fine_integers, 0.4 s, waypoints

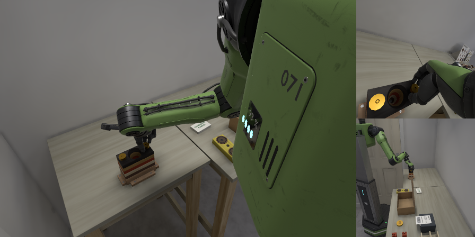R 295 -430 126, 0 1 -100, -27 -96 -1, 29, tips 16 25 124, 24 69 125, 7 70 124, -10 42 57. Base. Camera 212 136 686, -5 -78 -62, -100 8 -2
29529,-42974,12618,-30997,4259,-11,2943,1575,2515,12422,2357,6895,12489,652,7022,12448,-991,4189,5689,0,0,0

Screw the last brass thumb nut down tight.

29415,-42708,12681,-30571,-7270,-102,3560,1486,2110,12418,2359,7186,12490,650,7138,12443,-990,3985,6461,5,-1,3
